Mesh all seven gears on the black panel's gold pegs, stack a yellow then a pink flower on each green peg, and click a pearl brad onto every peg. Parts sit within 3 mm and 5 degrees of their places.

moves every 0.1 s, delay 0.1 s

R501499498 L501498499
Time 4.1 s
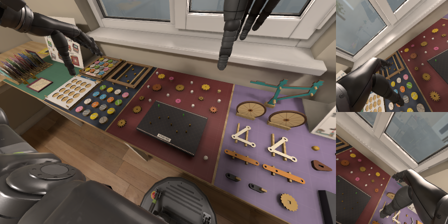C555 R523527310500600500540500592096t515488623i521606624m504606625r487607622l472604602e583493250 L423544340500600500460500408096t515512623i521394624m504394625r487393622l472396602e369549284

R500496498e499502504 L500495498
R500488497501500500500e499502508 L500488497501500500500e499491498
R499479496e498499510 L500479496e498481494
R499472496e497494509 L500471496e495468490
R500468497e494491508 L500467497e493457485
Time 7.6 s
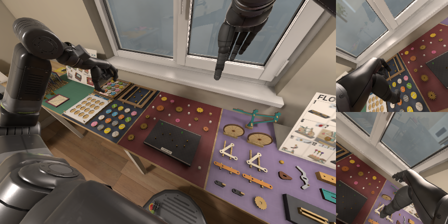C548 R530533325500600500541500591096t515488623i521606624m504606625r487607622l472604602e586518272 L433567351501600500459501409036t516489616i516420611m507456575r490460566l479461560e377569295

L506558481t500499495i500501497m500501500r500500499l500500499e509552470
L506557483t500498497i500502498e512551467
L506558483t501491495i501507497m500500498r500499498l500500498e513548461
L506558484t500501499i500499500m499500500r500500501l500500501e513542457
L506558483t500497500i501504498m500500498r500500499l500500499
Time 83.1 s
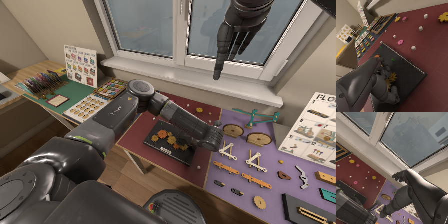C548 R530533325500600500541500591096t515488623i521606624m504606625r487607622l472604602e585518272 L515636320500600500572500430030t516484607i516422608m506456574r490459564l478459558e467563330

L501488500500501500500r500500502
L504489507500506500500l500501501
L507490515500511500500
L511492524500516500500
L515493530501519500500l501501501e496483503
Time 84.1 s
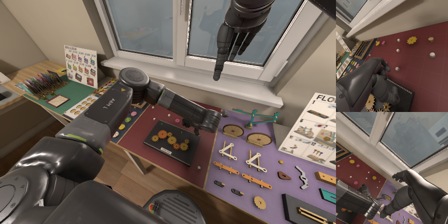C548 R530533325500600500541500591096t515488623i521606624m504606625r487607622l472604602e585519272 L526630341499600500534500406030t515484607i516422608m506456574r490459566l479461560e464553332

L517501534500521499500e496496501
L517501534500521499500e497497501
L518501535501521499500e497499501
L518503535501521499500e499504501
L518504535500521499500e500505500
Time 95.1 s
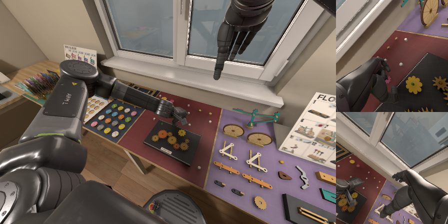C548 R530533325500600500541500591096t515488623i521606624m504606625r487607622l472604602e585518272 L509633351501600499428500430028t515483606i516423608m506456574r490460566l479461559e422545331

L497507516501521500500e499504500
L497507514501520501500e502502501
L498504513501519501500e507498502
L499503511501518500500e504504501
L499503507501516500500e499512500
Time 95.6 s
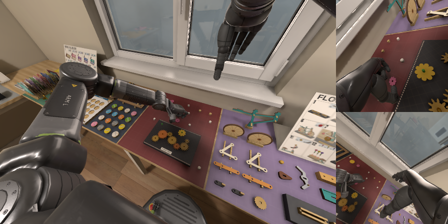C548 R530533325500600500541500591096t515488623i521606624m504606625r487607622l472604602e585518272 L508637359500600500408499461028t515483606i516423608m506456574r490460566l479461559e422547331

L499504503501513500500
L500502499500509500500
L501500499
hold
L500500498
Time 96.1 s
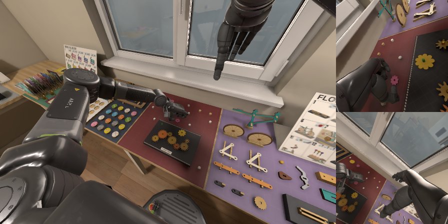C548 R530533325500600500541500591096t515488623i521606624m504606625r487607622l472604602e585518272 L508638361500600500403500477028t515483606i516423608m506456574r490460566l479461559e421552331

hold
hold
L500504499t501499500i500501500
L499509499501501500500
L499510499t501497499i501504499m500500499r500499499l500500499
L500507499t500498500i500501500m500501500r500499500l500500501
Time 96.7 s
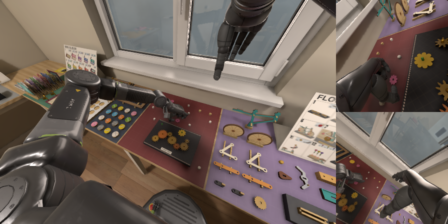C548 R530533325500600500541500591096t515488623i521606624m504606625r487607622l472604602e585518272 L507641361500600500403500477027t516482606i516423608m506456574r490460566l479461559e421554331

L501503499t500497500i500502500m500500499r500500499l500500499
Lt500499500m500500501r500500501l500500501
Li500502500m500499500r500501500l500500499
Lt500497499i500504499m500500498r500500498l500500498
Lm500500497r500500497l501500497
Lt500498500i500503500m500500497r500500497
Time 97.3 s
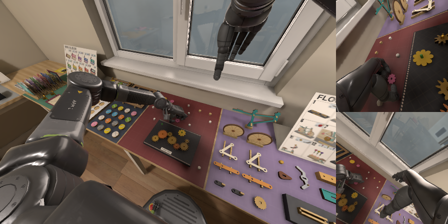C548 R530533325500600500541500591096t515488623i521606624m504606625r487607622l472604602e585518272 L507642361500600501403500477021t516478606i517428607m506456573r490460565l479461558e422554331

Lt500498500i500503500m500500497r500500497l501499497
Lt500498500m500500497r500500497
Lt500497500i500503500m500500497r500500497l500500498
Lt501497500i500502500m500500497r500500497l500500498
Li500502500m500500497r500499498l500499498
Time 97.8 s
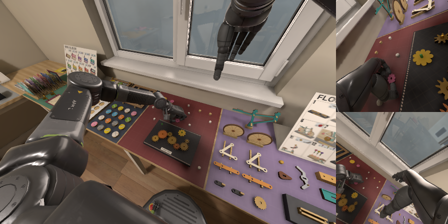C548 R530533325500600500541500591096t515488623i521606624m504606625r487607622l472604602e585518272 L507642361500600501403500477015t516474606i517432606m506456568r490460560l479460554e422554331

Lt501497500i500502500m500500497
Li500502500m500499498r499499499
Li500503500r499499499
Lt500497499
L500497499i500504499r500499499
L500493499t501496499i501504499r500499499
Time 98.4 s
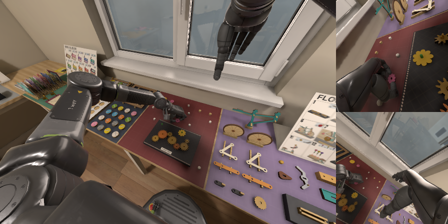C548 R530533325500600500541500591096t515488623i521606624m504606625r487607622l472604602e585518272 L507642361500600501403500477013t517473606i517434607m506455565r490459558l479459553e422554331

L500490497500497500500
L501489494500491500500t500497499e499489500
L502490490500486501500t500498499i500502499m500501501r500500501e496493499
L503488487500482500500m500501502r500500502l500500501e491502497
L503487485500480500500l500501502e489508496
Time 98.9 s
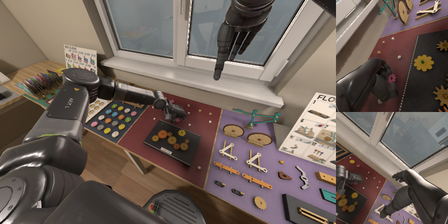C548 R530533325500600500541500591096t515488623i521606624m504606625r487607622l472604602e585518272 L507638359499600501406500465013t518473606i518434607m506456565r490458558l479459553e419551331

L503486484500479500500m500500502
L503488483500479500500t500497499i501503499
L504490482500479500500i501504499
L504491482500479500500m500500499r500500499l500499499
L504492481500479500500t499496499m500500498
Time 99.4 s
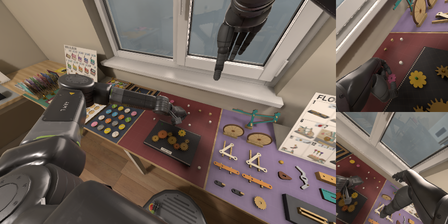C548 R530533325500600500541500591096t515488623i521606624m504606625r487607622l472604602e585518272 L509633351500600500424500435013t518473606i518434608m506456567r490458560l478460554e417556329

L504493481500479500500i500504498r500500498
L504494480500479500500t500496498l501500499
L504495480500479501500m500499499e519504506
L504498479500480501500
L504499480500480501500
